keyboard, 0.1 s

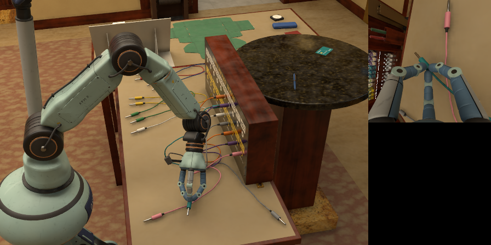R -23 1033 1016, -12 74 -66, 11 67 73, 6, tips 0 -16 147, 8 1 145, -9 1 144. Base. Camera 1085, -2 58 81, 100 4 0

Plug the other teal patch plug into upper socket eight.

> a1 r19 w14 q6 j2 x6
